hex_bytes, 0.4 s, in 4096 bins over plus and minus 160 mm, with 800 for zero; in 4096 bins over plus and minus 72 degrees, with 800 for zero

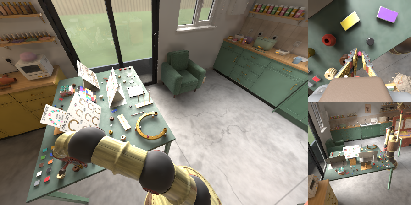R -503 908 244, -1 100 1, 98 1 -22, 14. Base. Camera 949, 1 72 70, 100 -1 0

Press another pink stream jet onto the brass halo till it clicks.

8B48624027FC80581CFF7800800800
